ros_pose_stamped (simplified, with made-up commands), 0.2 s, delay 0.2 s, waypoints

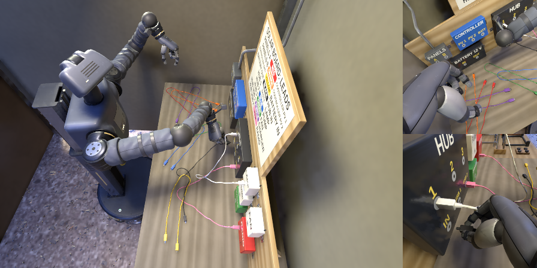R 649 -91 113, 62 -16 -77, -25 -97 0, 1, tips 14 36 125, 17 59 126, 7 45 63, -10 43 55, -22 42 51. L 387 285 363, -7 -25 -97, -96 27 0, 24, tips 15 -20 125, 16 -74 126, 6 -44 74, -10 -41 66, -21 -39 60. Base. Camera 371 -689 1116, 12 55 -83, 99 -15 5
right_pose: {position: {x: 0.6488, y: -0.0912, z: 0.1131}, orientation: {x: 0.933, y: -0.121, z: 0.336, w: 0.042}}
right_gripper: {position: 0.0009}
right_thumb: {thumb_x: 0.0145, thumb_y: 0.0363, thumb_z: 0.1247}
right_index: {index_x: 0.0171, index_y: 0.0590, index_z: 0.1265}
right_middle: {middle_x: 0.0066, middle_y: 0.0454, middle_z: 0.0626}
right_ring: {ring_x: -0.0104, ring_y: 0.0432, ring_z: 0.0552}
right_little: {little_x: -0.0220, little_y: 0.0416, little_z: 0.0508}
left_pose: {position: {x: 0.3873, y: 0.2855, z: 0.3628}, orientation: {x: 0.600, y: -0.789, z: 0.079, w: 0.105}}
left_gripper: {position: 0.0241}
left_thumb: {thumb_x: 0.0154, thumb_y: -0.0197, thumb_z: 0.1247}
left_index: {index_x: 0.0156, index_y: -0.0738, index_z: 0.1258}
left_middle: {middle_x: 0.0065, middle_y: -0.0439, middle_z: 0.0741}
left_ring: {ring_x: -0.0099, ring_y: -0.0406, ring_z: 0.0655}
left_little: {little_x: -0.0214, little_y: -0.0387, little_z: 0.0599}
base: {forward: 0.0000, left: 0.0000, turn_left: 0.000}

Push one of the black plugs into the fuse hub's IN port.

right_pose: {position: {x: 0.6491, y: -0.0915, z: 0.1129}, orientation: {x: 0.933, y: -0.121, z: 0.337, w: 0.042}}
right_gripper: {position: 0.0001}
right_thumb: {thumb_x: 0.0170, thumb_y: 0.0535, thumb_z: 0.1187}
right_index: {index_x: 0.0188, index_y: 0.0407, index_z: 0.1192}
right_middle: {middle_x: 0.0066, middle_y: 0.0450, middle_z: 0.0631}
right_ring: {ring_x: -0.0108, ring_y: 0.0436, ring_z: 0.0547}
right_little: {little_x: -0.0216, little_y: 0.0416, little_z: 0.0509}
left_pose: {position: {x: 0.3875, y: 0.2859, z: 0.3630}, orientation: {x: 0.598, y: -0.790, z: 0.081, w: 0.108}}
left_gripper: {position: 0.0243}
left_thumb: {thumb_x: 0.0153, thumb_y: -0.0189, thumb_z: 0.1247}
left_index: {index_x: 0.0155, index_y: -0.0737, index_z: 0.1258}
left_middle: {middle_x: 0.0065, middle_y: -0.0439, middle_z: 0.0742}
left_ring: {ring_x: -0.0099, ring_y: -0.0407, ring_z: 0.0652}
left_little: {little_x: -0.0212, little_y: -0.0387, little_z: 0.0599}
